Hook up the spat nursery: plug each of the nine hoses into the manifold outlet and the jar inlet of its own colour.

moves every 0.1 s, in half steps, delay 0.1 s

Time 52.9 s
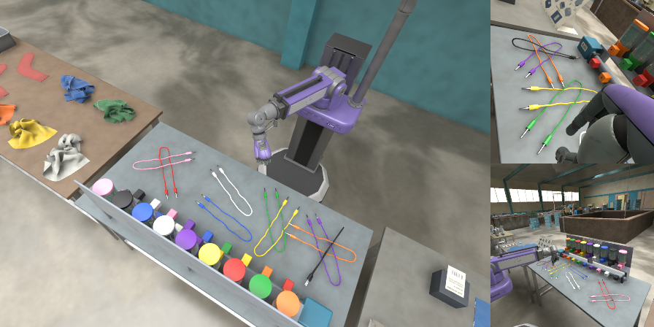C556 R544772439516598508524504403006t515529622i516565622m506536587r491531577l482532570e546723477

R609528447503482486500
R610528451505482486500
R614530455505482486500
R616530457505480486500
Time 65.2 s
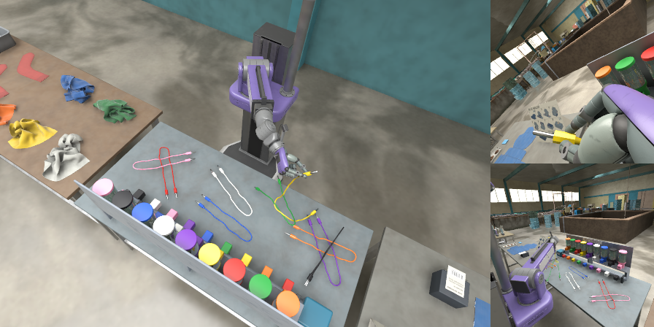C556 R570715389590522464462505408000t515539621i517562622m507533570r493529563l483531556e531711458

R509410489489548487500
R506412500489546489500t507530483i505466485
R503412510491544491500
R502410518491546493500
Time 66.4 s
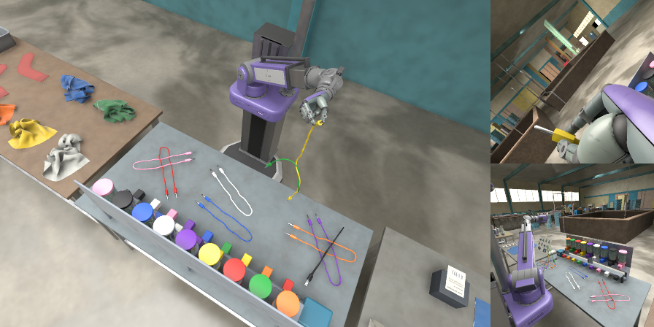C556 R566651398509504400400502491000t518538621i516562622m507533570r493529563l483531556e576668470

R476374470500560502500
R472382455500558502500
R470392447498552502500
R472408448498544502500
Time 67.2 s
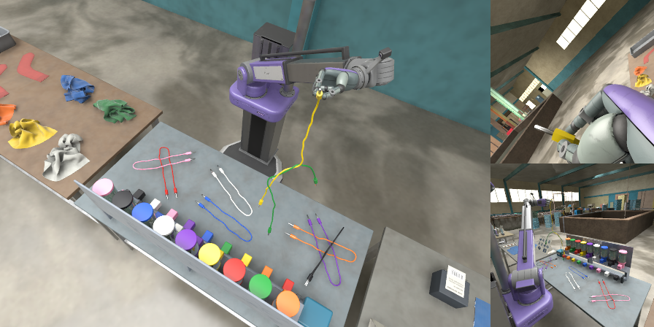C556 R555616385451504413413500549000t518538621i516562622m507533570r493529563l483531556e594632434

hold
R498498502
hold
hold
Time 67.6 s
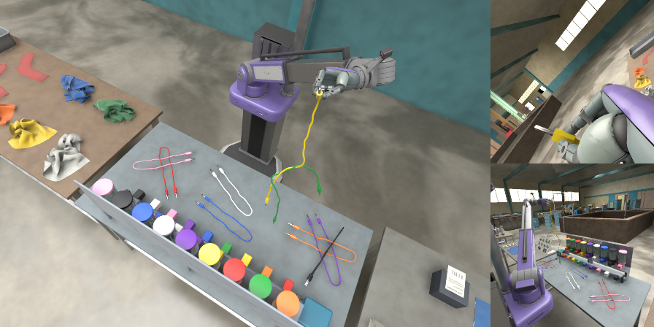C556 R555616385451504413413500549000t517538621i516562622m507533570r493529563l483531556e594631433

hold
hold
hold
hold
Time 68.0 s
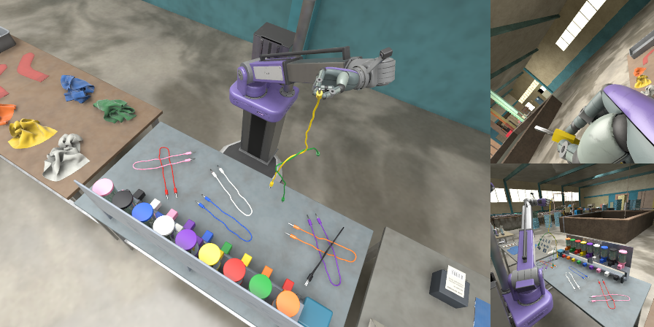C556 R555616385451504413413500549000t517538621i516562622m507533570r493529563l483531556e594631433

hold
hold
hold
Rt502530483
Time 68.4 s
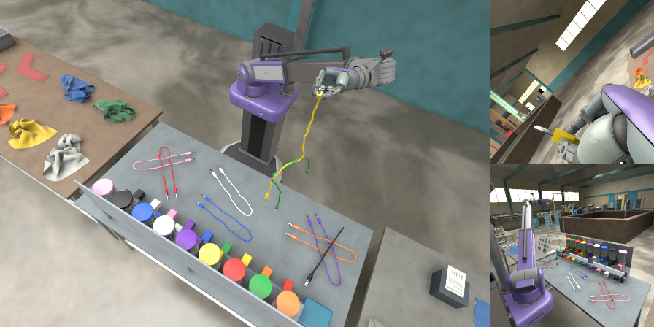C556 R555616384451504413413500549000t517538621i516562622m507533570r493529563l483531556e594631433

hold
hold
hold
hold
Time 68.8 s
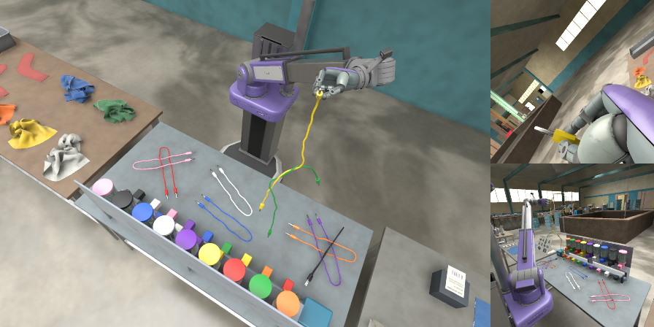C556 R555616384451504413413500549000t516539621i516562622m507533570r493529563l483531556e594631433

hold
hold
hold
hold
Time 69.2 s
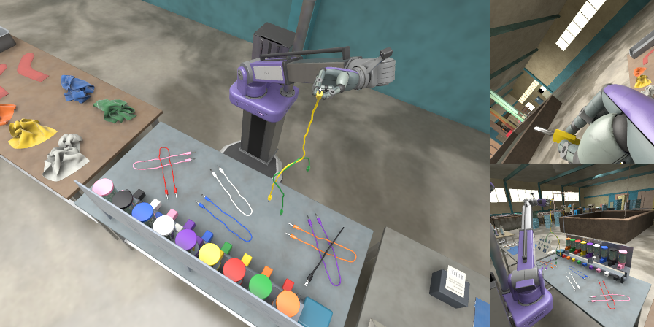C556 R555616384451504413413500549000t516539621i516562622m507533570r493529563l483531556e594631433

hold
hold
hold
hold
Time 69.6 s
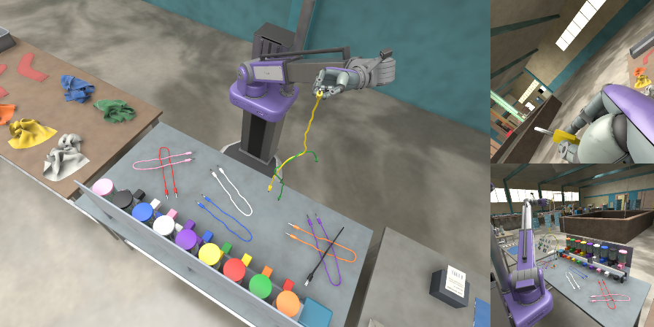C556 R555616384451504413413500549000t516539621i516562622m507533570r493529563l483531556e594631433

hold
hold
hold
hold
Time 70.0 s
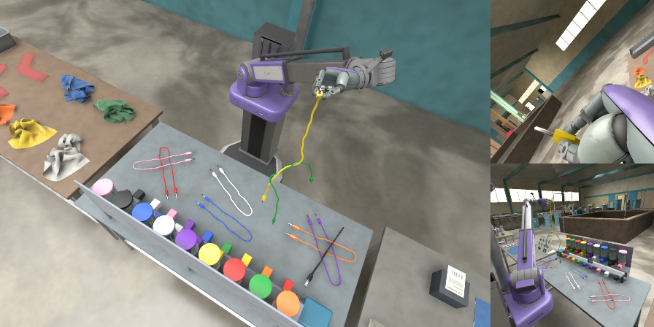C556 R555616384451504413413500549000t516539621i516562622m507533570r493529563l483531556e594631433

hold
hold
hold
hold
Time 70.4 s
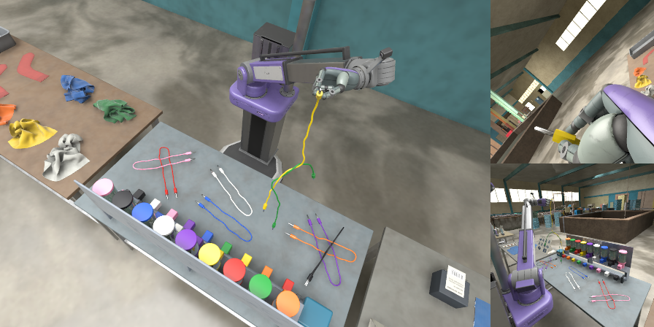C556 R555616384451504413413500549000t516539621i516562622m507533570r493529563l483531556e594631433

hold
hold
hold
hold
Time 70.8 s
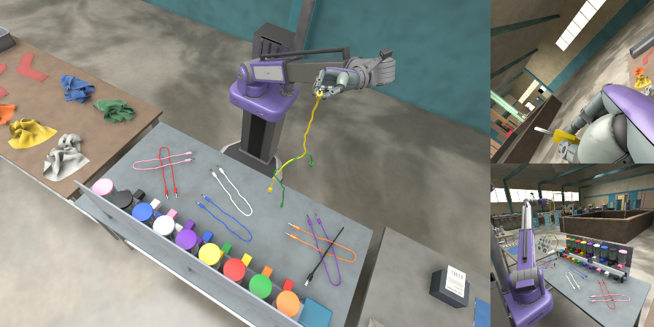C556 R555616384451504413413500549000t516539621i516562622m507533570r493529563l483531556e594631433

hold
Rt503529484i507465484
hold
hold
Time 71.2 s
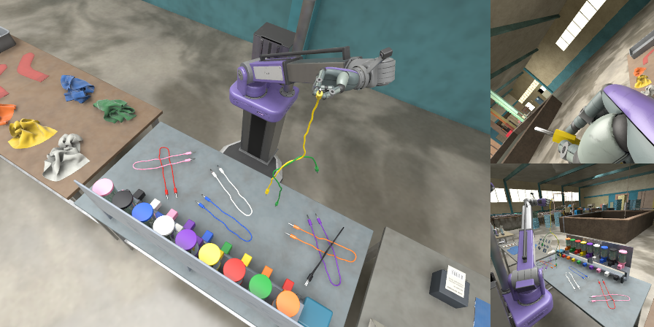C556 R555616384451504413413500549000t516539621i516562622m507533570r493529563l483531556e594631433

hold
hold
hold
hold
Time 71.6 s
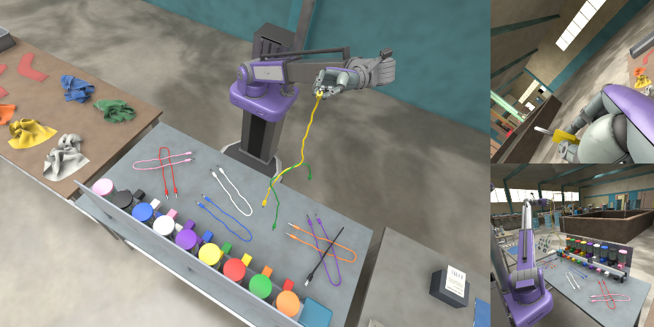C556 R555616384451504413413500549000t516539621i516562622m507533570r493529563l483531556e594631433

hold
hold
hold
hold
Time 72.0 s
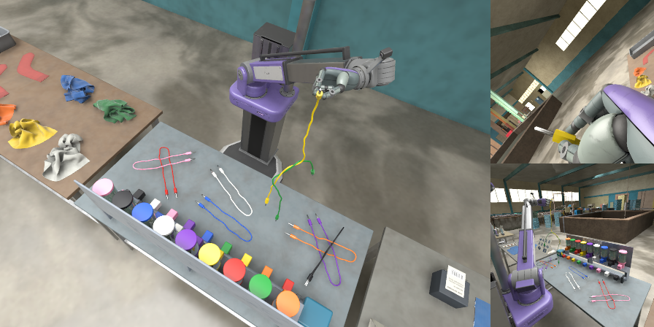C556 R555616384451504413413500549000t516539621i516562622m507533570r493529563l483531556e594631433

hold
hold
hold
hold
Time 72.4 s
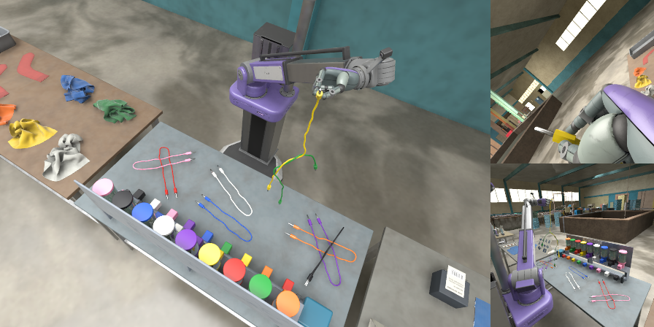C556 R555616384451504413413500549000t516539621i516562622m507533570r493529563l483531556e594631433

hold
hold
hold
hold
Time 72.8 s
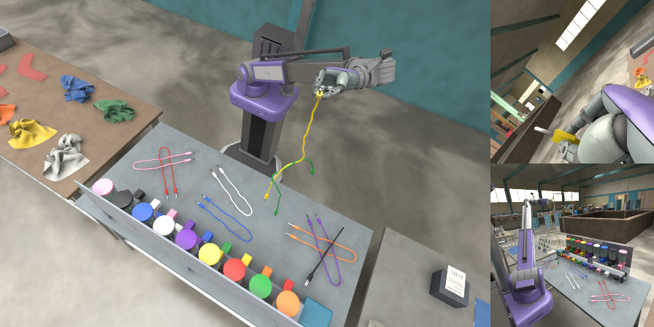C556 R555616384451504413413500549000t516539621i516562622m507533570r493529563l483531556e594631433

hold
hold
Rt502529484
hold
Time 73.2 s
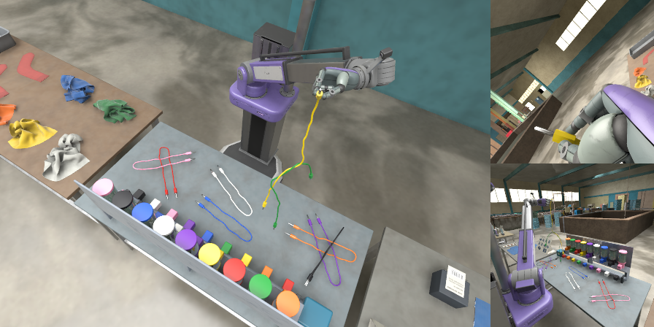C556 R555616384451504413413500549000t516539621i516562622m507533570r493529563l483531556e594631433

hold
R498536502
R498562502
R498520502
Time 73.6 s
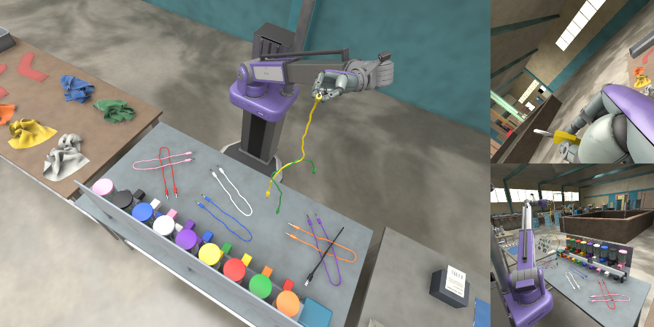C556 R555620384451504413413499549000t515539621i516562622m507533570r493529563l483531556e594633433

R498462504
R498482504
R498534504
R498514502
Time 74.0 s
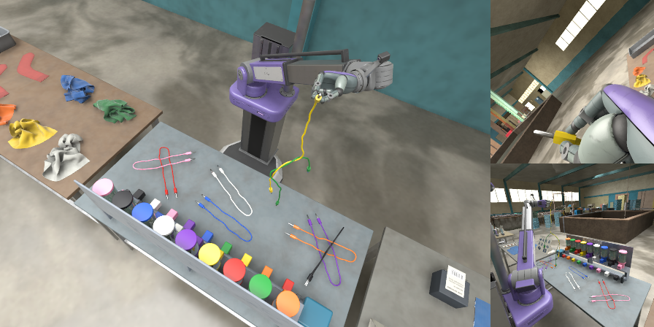C556 R555620385451504413413500549000t514539621i516562622m507533570r493529563l483531556e594634433

R498462502
R498482504
R498532504
R498514502
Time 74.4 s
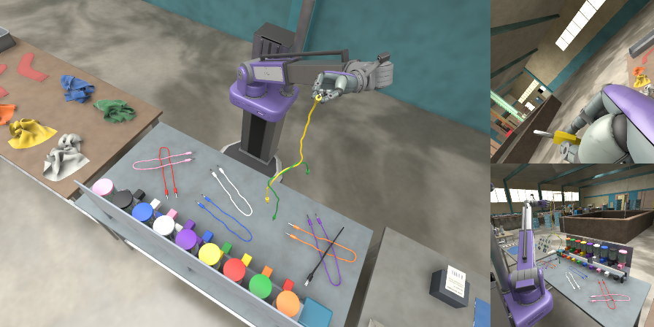C556 R555620385451504413413500549000t514539621i516562622m507533570r493529563l483531556e594634433

R498462502
R496482502
R496532504
R498514502
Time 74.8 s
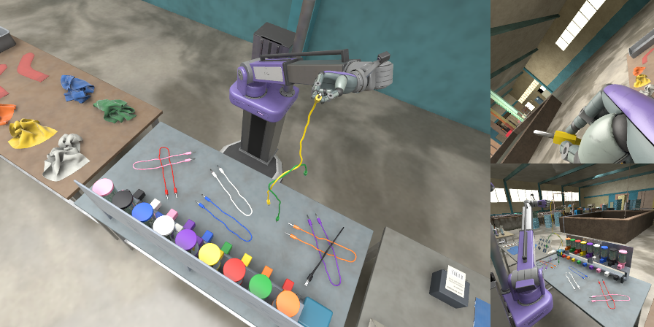C556 R555620385451504413413500549000t514539621i516562622m507533570r493529563l483531556e594634433

R498456502t505529485
R498444504
R498470504
hold
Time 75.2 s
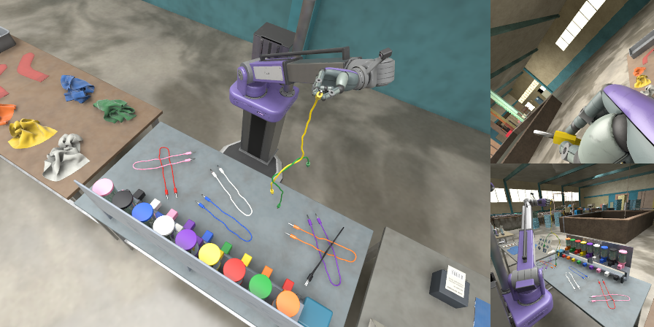C556 R555616385451504413413500549000t514538621i516561622m507533570r493529563l483531556e594632433

hold
Rt506530484
hold
hold
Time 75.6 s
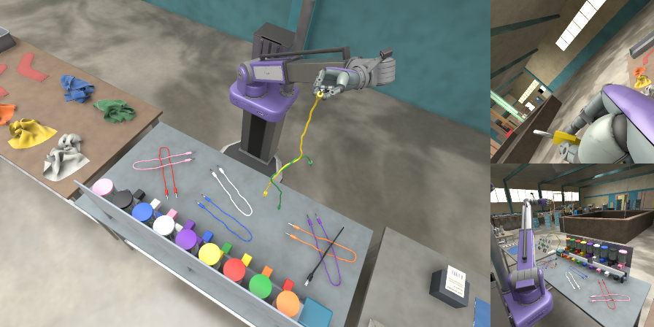C556 R555616385451504413413500549000t515538621i516561622m507533570r493529563l483531556e594631433

R496498504
hold
hold
hold
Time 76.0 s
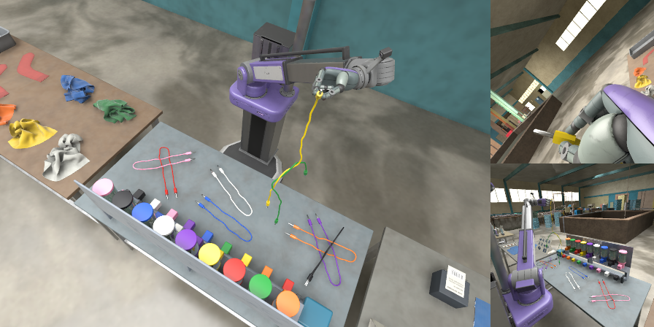C556 R555616385451504413413500549000t515538621i516561622m507533570r493529563l483531556e594631433

hold
hold
hold
hold
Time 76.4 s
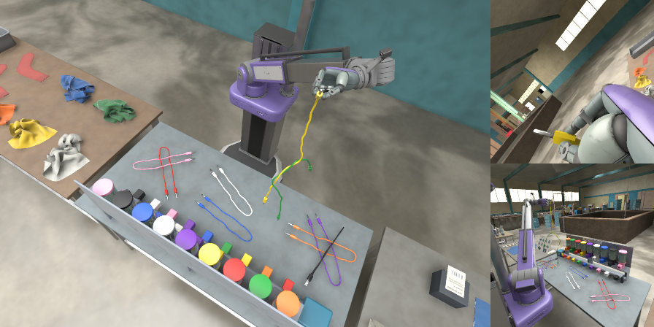C556 R555616385451504413413500549000t515538621i516561622m507533570r493529563l483531556e594631433

hold
hold
hold
hold
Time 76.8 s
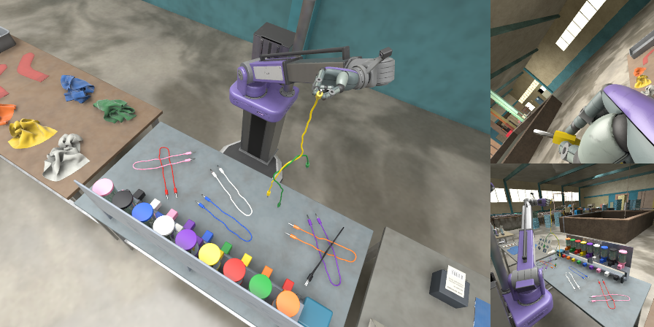C556 R555616385451504413413500549000t515538621i516561622m507533570r493529563l483531556e594631433

hold
hold
hold
hold
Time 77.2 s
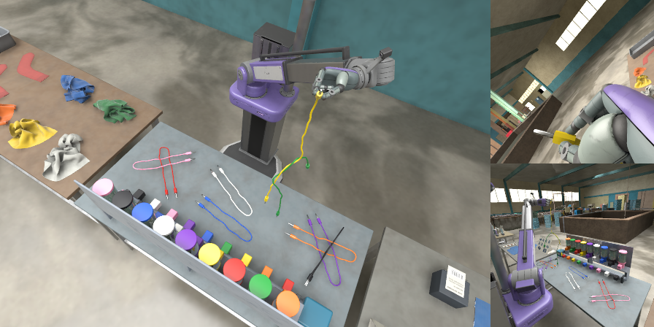C556 R555616385451504413413500549000t515538621i516561622m507533570r493529563l483531556e594631433

hold
hold
hold
hold
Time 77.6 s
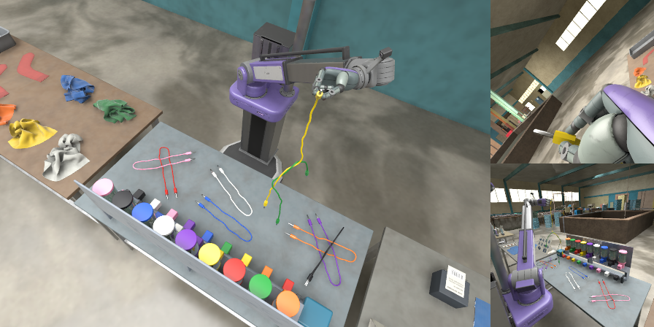C556 R555616385451504413413500549000t515538621i516561622m507533570r493529563l483531556e594631433

hold
hold
hold
hold
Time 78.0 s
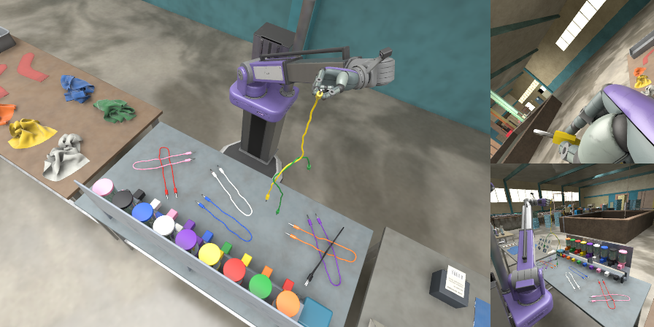C556 R555616385451504413413500549000t515538621i516561622m507533570r493529563l483531556e594631433

hold
Rt507530483
hold
hold
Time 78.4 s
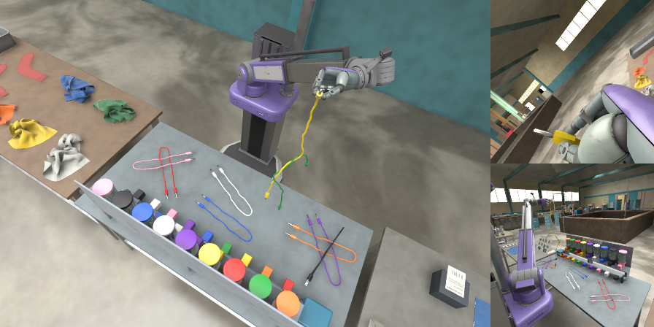C556 R555616385451504413413500549000t516538621i516561622m507533570r493529563l483531556e594631433

hold
hold
Rt503530484
hold
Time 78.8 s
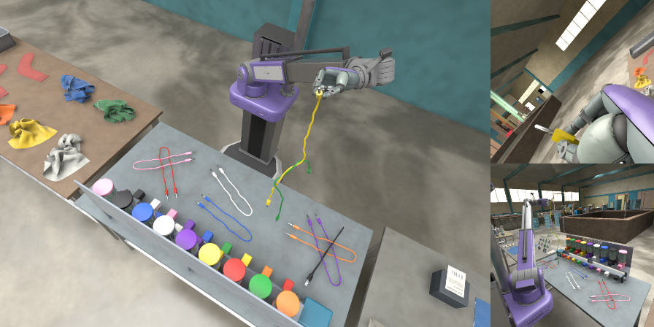C556 R555616385451504413413500549000t518538621i516561622m507533570r493529563l483531556e594631433

hold
hold
hold
hold
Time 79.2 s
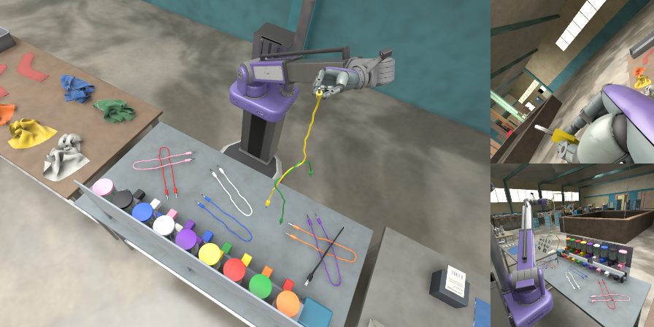C556 R555616385451504413413500549000t517538621i516561622m507533570r493529563l483531556e594631433

hold
hold
hold
hold
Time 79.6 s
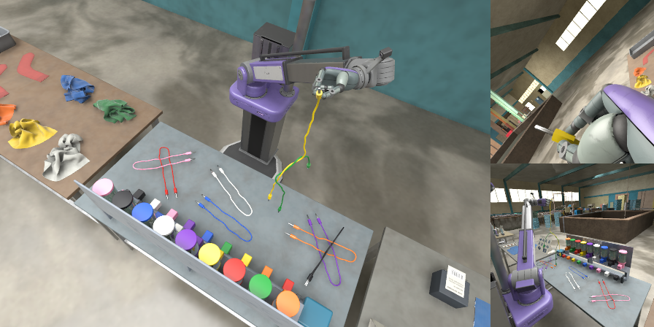C556 R555616385451504413413500549000t517538621i516561622m507533570r493529563l483531556e594631433

hold
hold
Rt502530484
hold
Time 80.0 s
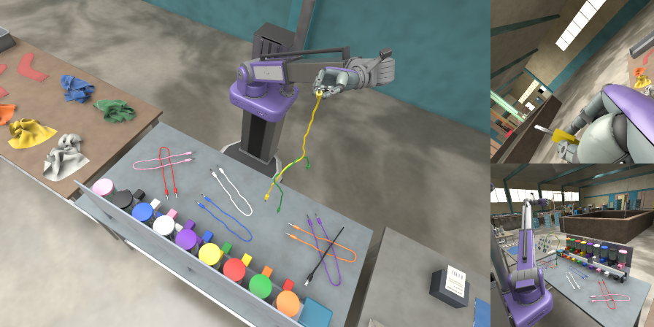C556 R555616385451504413413500549000t517538621i516561622m507533570r493529563l483531556e594631433

hold
hold
hold
hold
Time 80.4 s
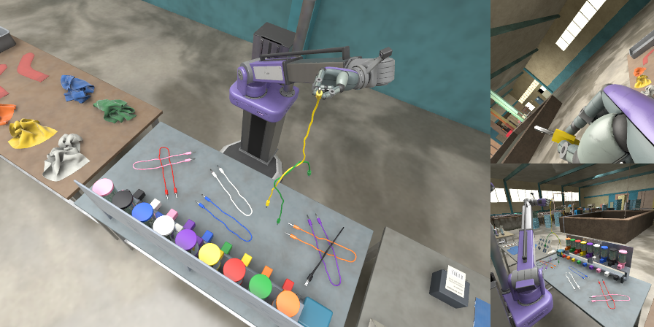C556 R555616385451504413413500549000t517538621i516561622m507533570r493529563l483531556e594631433

hold
hold
hold
hold
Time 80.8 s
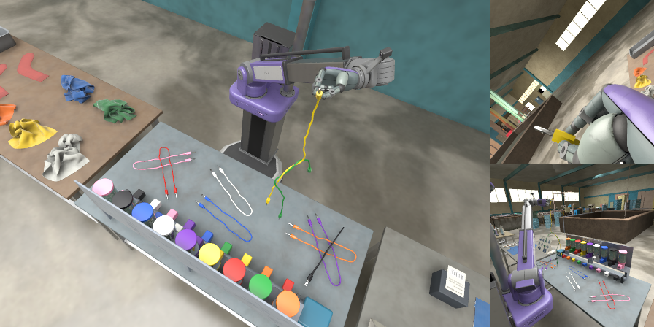C556 R555616385451504413413500549000t517538621i516561622m507533570r493529563l483531556e594631433

hold
R494614503
R492692505
R492572505
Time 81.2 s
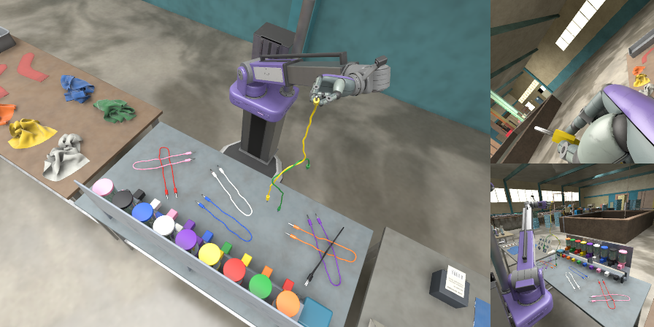C556 R555629385451504413413499549000t517538621i516561622m507533570r493529563l483531556e593637433

R494392505
R491450507
R489604507
R492542503
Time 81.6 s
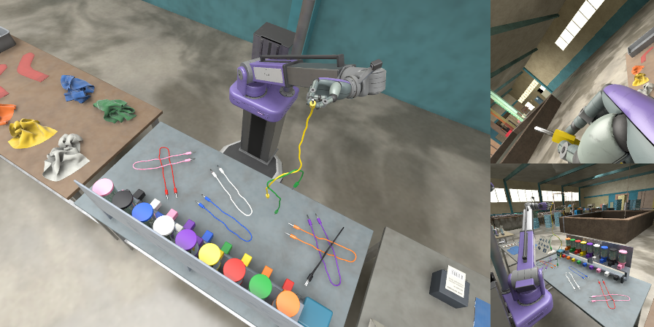C556 R554630386451504413413500549000t516538621i516561622m507533570r493529563l483531556e592640434

R494392503
R493454507
R491606509
R494544503500500500500
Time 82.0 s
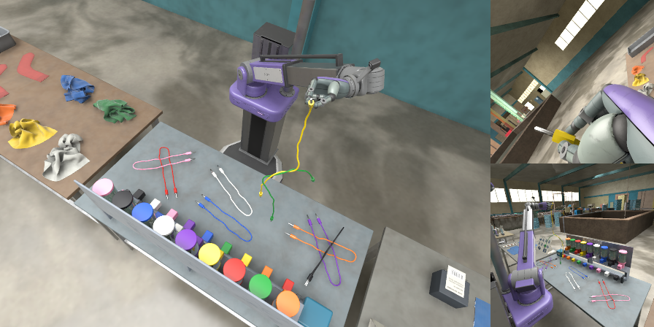C556 R553630386451504413413500549000t516538621i516561622m507533570r493529563l483531556e591640435

R494392503
R491452507
R489604509
R492544503t502530484
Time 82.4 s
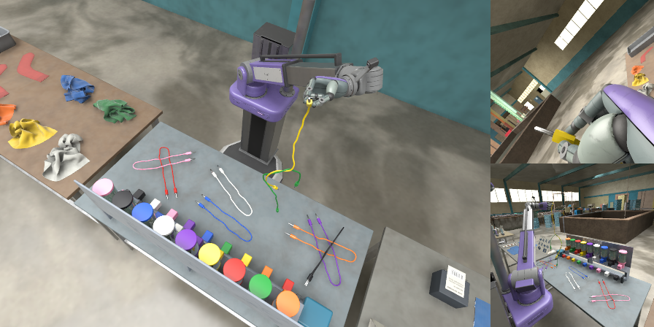C556 R551629387451504413413500549000t516538621i516561622m507533570r493529563l483531556e590640435

R494374503
R496336506
R498420506
R500486502
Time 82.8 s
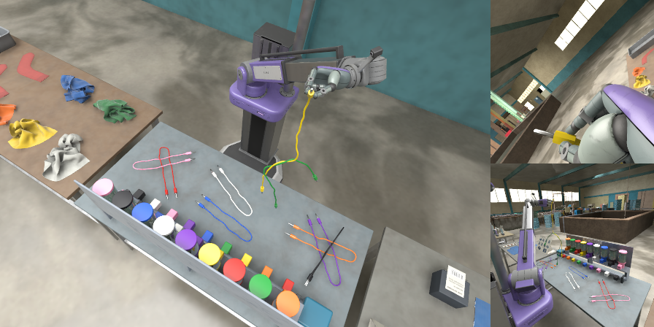C556 R551616387451504413413500549000t515538621i516561622m507533570r493529563l483531556e589633436

hold
hold
hold
hold
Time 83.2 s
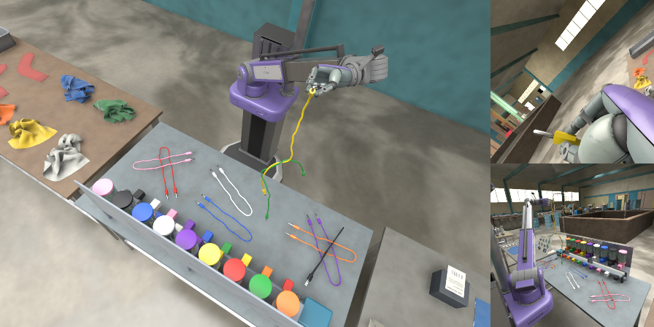C556 R551616387451504413413500549000t514538621i516561622m507533570r493529563l483531556e590632436

hold
hold
hold
hold
